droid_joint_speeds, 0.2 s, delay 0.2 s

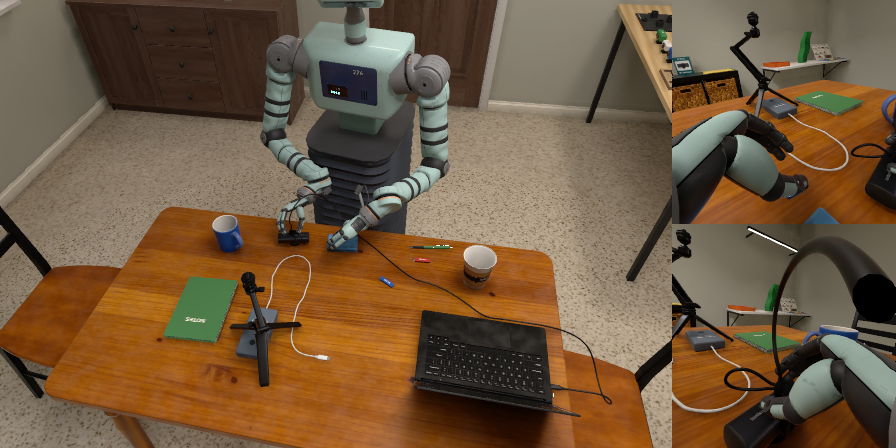R joints 14 15 -55 101 99 88 -79, 445 -60 50, 70 28 -65, 60 -72 34, 28, tips 14 20 104, 18 61 105, 3 61 105. L joints 6 11 -11 109 52 -58 38, 461 88 83, 12 -68 -72, -99 0 -16, 29, tips 13 -18 104, 18 -59 105, 3 -60 105. Torso joints 265. Base. Camera 1402 538 1151, -65 -30 -69, -39 92 -4

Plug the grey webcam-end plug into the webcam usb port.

[-0.04, 0.09, -0.04, 0.25, -0.02, 0.15, -0.16, 0.59, -0.005, -0.006, -0.001, 0.000, 0.000, 0.000, 0.000, 0.000, 0.000, 0.00, 0.00, 0.00, 0.00, 0.00, 0.00, 0.00, 0.64, 0.000, 0.000, 0.000, 0.000, 0.000, 0.000, 0.000, 0.000, 0.000, 0.001, 0.000, 0.000, 0.00]
